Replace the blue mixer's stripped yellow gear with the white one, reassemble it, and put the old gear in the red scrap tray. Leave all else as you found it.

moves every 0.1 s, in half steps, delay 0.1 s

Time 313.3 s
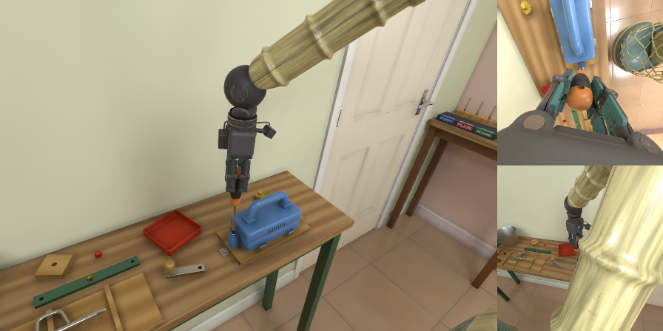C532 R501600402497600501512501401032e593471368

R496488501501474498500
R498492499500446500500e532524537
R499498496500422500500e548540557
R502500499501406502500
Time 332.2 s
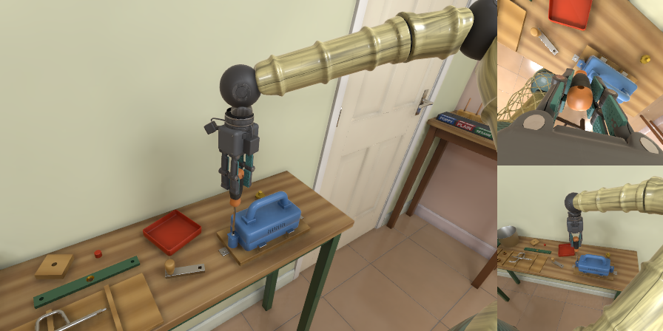C532 R501600402501600497565502576032e615507403

R499456502e510492493
R503426503e517484489
R506410505500498500500e522480483
R510402512499482502500e529484485
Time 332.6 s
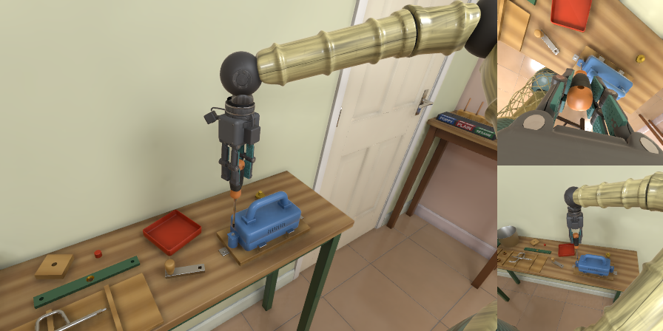C532 R501592402501600497565502576032e617506402

R518410520497464505500e540502494
R537440539494442514500e570540513
R557476558492426523500e597578526
R568500568492422529500e606596527
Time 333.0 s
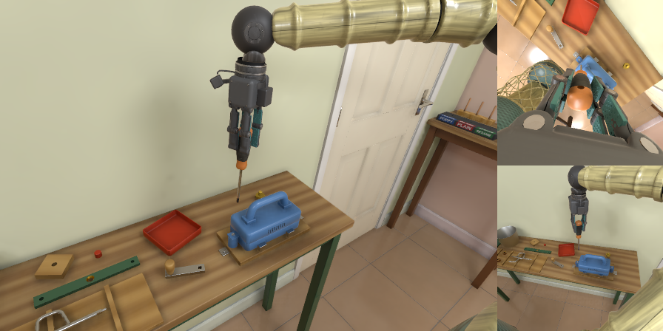C532 R506573407497600495542506590032e627507401

R568508568495424533500e602598520
R564510562499424534500e593594512
R564510560502426535500
R567514564502434537500
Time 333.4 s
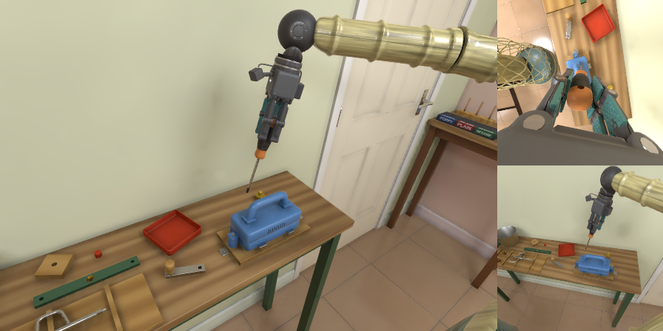C532 R520575422479596484483513598032e649528406

R568520570501448537500
R569522571496466535500
R568524570490486530500
R568526568485498527500e554564484
